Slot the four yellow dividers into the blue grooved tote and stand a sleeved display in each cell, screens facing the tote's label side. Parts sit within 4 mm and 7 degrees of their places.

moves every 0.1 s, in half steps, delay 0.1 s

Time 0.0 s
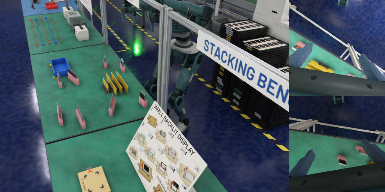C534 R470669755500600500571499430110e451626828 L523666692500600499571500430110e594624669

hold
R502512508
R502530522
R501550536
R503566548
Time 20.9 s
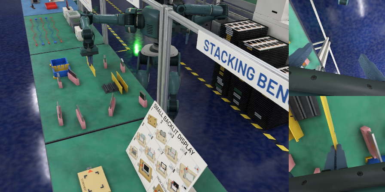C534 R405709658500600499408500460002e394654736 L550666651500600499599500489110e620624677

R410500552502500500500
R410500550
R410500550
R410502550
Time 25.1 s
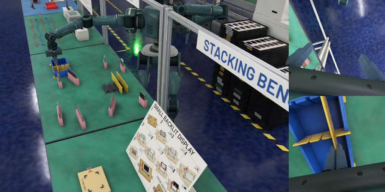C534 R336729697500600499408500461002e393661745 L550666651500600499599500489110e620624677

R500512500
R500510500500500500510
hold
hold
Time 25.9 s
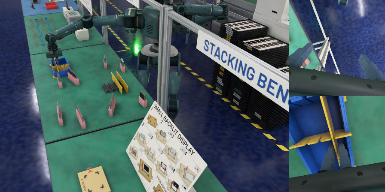C534 R336732697500600499408500461012e393662745 L550666651500600499599500489110e620624677

R504450497
R518440490
R539446482500500500524
R563464467
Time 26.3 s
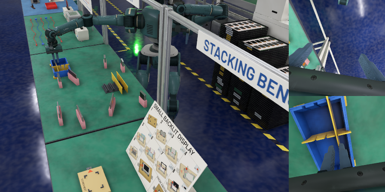C534 R340720694500600499408500461012e393661750 L550666651500600499599500489110e620624677

R583482457
R593492453
R595498453
R594502451500500500500
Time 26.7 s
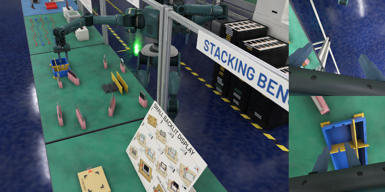C534 R360717684500600499408500461036e393662754 L550666651500600499599500489110e620624677

R594502451
R596500450
R594500451
R594500451
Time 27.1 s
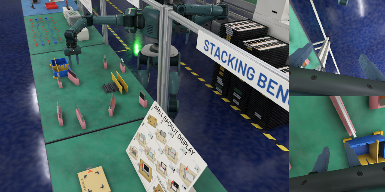C534 R381718673500600499408499461036e393661749 L550666651500600499599500489110e620624677

R594500451e500486459 Le500500500
R594500451
R592498451500498500500
R595502453
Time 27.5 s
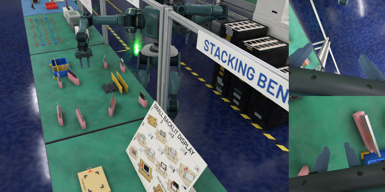C534 R402718663500600499408499460036e393658739 L550666651500600499599500489110e620624677

R594500451
R592500451e515484434
R594500451e521478431
R592500451
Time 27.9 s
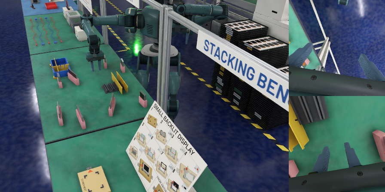C534 R424718652500600500408500460036e397654723 L550666651500600499599500489110e620624677

R592498451
R592500451
R594500451
R594500451
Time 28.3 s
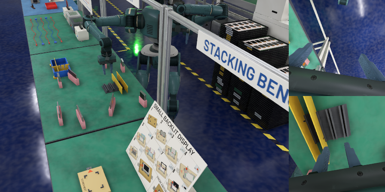C534 R445718641500600500408500460036e406652706 L550666651500600499599500489110e620624677

R593500453
R589500454
R579504458e558492442
R555516471e541500461
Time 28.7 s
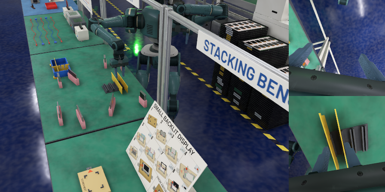C534 R465718632500600500408500460036e419651691 L550666651500600499599500489110e620624677

R527522484
R511516494
hold
hold
